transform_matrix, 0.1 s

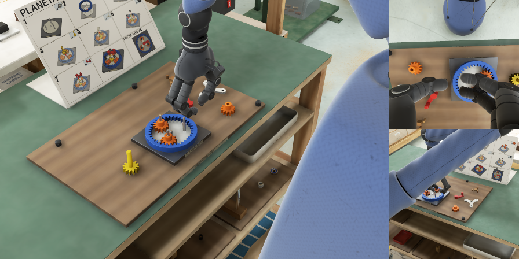R 587 -100 94, -1 2 -100, -3 100 2, 23, tips 0 -23 158, 15 22 160, -15 22 160. Camera -186 630 927, 55 -52 -65, -69 -72 -2
matrix: -1.000 -0.025 -0.008 0.587 -0.025 0.999 0.022 -0.100 0.007 0.022 -1.000 0.094; gripper: 0.023; thumb: 0.000 -0.023 0.158; index: 0.015 0.022 0.160; middle: -0.015 0.022 0.160

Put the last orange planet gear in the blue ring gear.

matrix: -0.982 -0.190 -0.008 0.586 -0.190 0.982 0.014 -0.142 0.005 0.015 -1.000 0.084
